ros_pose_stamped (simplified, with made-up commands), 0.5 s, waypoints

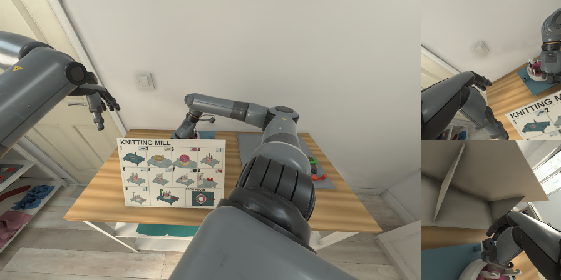R 475 -445 918, 14 -2 -99, 14 99 0, 33, tips 17 22 124, 26 71 125, 6 71 125, -13 41 66. L 603 -232 1166, 0 1 -100, -65 76 0, 96, tips 17 13 122, 29 -106 123, 6 -107 125, -18 -107 121. Base. Head -58 42. Camera 94 -71 1422, 39 -63 -67, -85 -53 0
right_pose: {position: {x: 0.4752, y: -0.4453, z: 0.9185}, orientation: {x: 0.067, y: 0.995, z: -0.006, w: 0.072}}
right_gripper: {position: 0.0328}
right_thumb: {thumb_x: 0.0166, thumb_y: 0.0221, thumb_z: 0.1236}
right_index: {index_x: 0.0257, index_y: 0.0713, index_z: 0.1247}
right_middle: {middle_x: 0.0056, middle_y: 0.0714, middle_z: 0.1246}
right_ring: {ring_x: -0.0132, ring_y: 0.0405, ring_z: 0.0658}
left_pose: {position: {x: 0.6034, y: -0.2325, z: 1.1655}, orientation: {x: -0.345, y: 0.939, z: 0.002, w: 0.003}}
left_gripper: {position: 0.0960}
left_thumb: {thumb_x: 0.0169, thumb_y: 0.0127, thumb_z: 0.1220}
left_index: {index_x: 0.0291, index_y: -0.1060, index_z: 0.1235}
left_middle: {middle_x: 0.0056, middle_y: -0.1069, middle_z: 0.1246}
left_ring: {ring_x: -0.0180, ring_y: -0.1070, ring_z: 0.1210}
base: {forward: 0.0000, left: 0.0000, turn_left: 0.000}
head: {pan: -1.013, tilt: 0.735}

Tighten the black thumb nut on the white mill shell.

right_pose: {position: {x: 0.4753, y: -0.4451, z: 0.9187}, orientation: {x: 0.068, y: 0.995, z: -0.006, w: 0.072}}
right_gripper: {position: 0.0207}
right_thumb: {thumb_x: 0.0166, thumb_y: 0.0272, thumb_z: 0.1235}
right_index: {index_x: 0.0250, index_y: 0.0640, index_z: 0.1248}
right_middle: {middle_x: 0.0056, middle_y: 0.0642, middle_z: 0.1246}
right_ring: {ring_x: -0.0132, ring_y: 0.0400, ring_z: 0.0667}
left_pose: {position: {x: 0.6035, y: -0.2325, z: 1.1654}, orientation: {x: -0.345, y: 0.939, z: 0.002, w: 0.003}}
